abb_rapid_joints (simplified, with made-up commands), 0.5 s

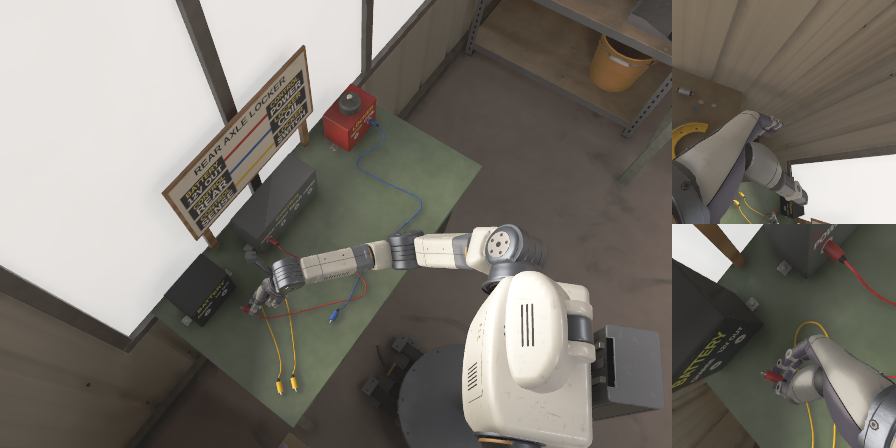R joints 37 14 -31 79 25 -80 135, 678 -111 804, 49 66 -57, 3 -66 -75, 7, tips 14 34 125, 25 56 127, 6 56 126, -10 42 56, -22 42 51. L joints 114 67 -55 124 76 -100 152, 472 279 1370, 79 -54 -29, -42 -82 39, 96, tips 15 12 123, 21 -106 124, 4 -106 125, -13 -107 122, -28 -104 102. Torso joints 677. Base. Camera 337 229 2265, 10 -39 -92, -99 -16 -4
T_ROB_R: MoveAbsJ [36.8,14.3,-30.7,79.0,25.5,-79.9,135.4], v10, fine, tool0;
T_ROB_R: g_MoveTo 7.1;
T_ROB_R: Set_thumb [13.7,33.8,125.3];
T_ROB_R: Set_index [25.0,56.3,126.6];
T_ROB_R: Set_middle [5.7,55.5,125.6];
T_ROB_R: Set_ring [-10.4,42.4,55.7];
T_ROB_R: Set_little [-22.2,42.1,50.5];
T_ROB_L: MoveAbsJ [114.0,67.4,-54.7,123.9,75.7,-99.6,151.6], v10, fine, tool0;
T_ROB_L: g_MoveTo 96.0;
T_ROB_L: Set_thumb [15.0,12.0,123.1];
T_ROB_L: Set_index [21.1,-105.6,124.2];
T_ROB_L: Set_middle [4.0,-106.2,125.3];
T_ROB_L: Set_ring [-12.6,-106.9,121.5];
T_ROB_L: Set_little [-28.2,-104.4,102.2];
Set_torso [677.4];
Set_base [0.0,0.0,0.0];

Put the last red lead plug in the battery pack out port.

T_ROB_R: MoveAbsJ [36.6,14.2,-30.2,78.0,26.2,-78.7,134.8], v10, fine, tool0;
T_ROB_R: g_MoveTo 0.0;
T_ROB_R: Set_thumb [17.2,56.8,117.3];
T_ROB_R: Set_index [21.6,43.5,121.7];
T_ROB_R: Set_middle [5.3,46.6,121.3];
T_ROB_R: Set_ring [-10.6,42.6,55.6];
T_ROB_R: Set_little [-21.8,42.1,50.4];
Set_base [0.1,-0.1,0.0];
